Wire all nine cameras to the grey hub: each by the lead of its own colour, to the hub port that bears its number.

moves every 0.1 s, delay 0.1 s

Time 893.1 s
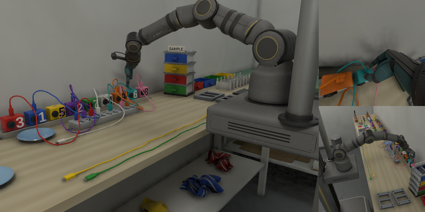C515 R466558560489599500492499600012t513522604i513556605m506537562e543486502

R500506501
hold
hold
hold
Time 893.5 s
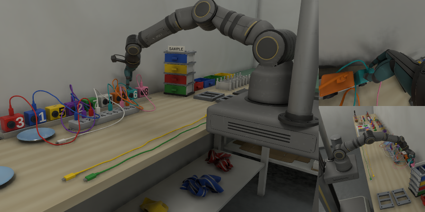C515 R466560560489599501492498600012t513522604i513556605m506537562e542487502

hold
Rt500505500i500495500
hold
Ri501495500
Rt500504500i501494500
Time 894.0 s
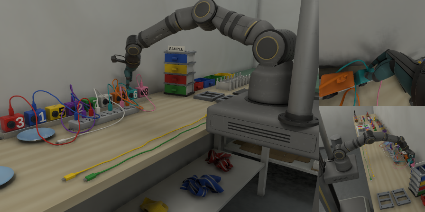C515 R466560560489599501492498600006t513526604i513552605m506537562e542487502

R500500500
Rt499500500i500498500
Rt500504499i500495498m500500499
Rt501508497i501491496m500500497
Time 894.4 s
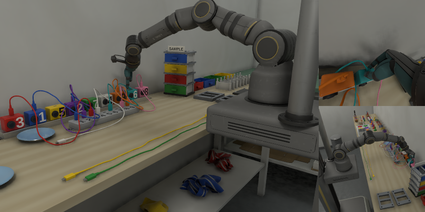C515 R466560560489599501492498600004t513526605i513550606m506537562e542487502

Rt501511496i502490496
Rm500500497
Rt501511497m500500497
Ri501490497
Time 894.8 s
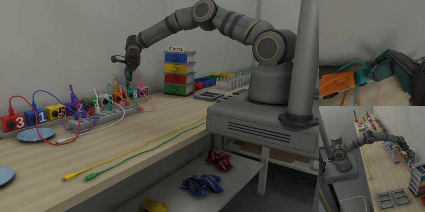C515 R466560560489599501492498600003t513528604i514548605m506537559e542487502

Rm500500497
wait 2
Rm500500498
R501499500
R501497499500501501500
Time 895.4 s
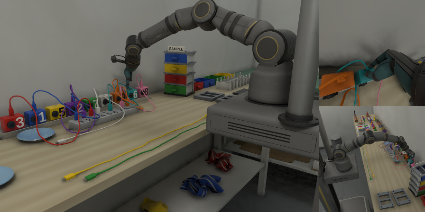C515 R466560560489599501492498600002t513528604i513549606m506537555e542487502

R502496499501503505500m500501498
R503495499502506509500
R504495498504510514500
R505495498505513519500
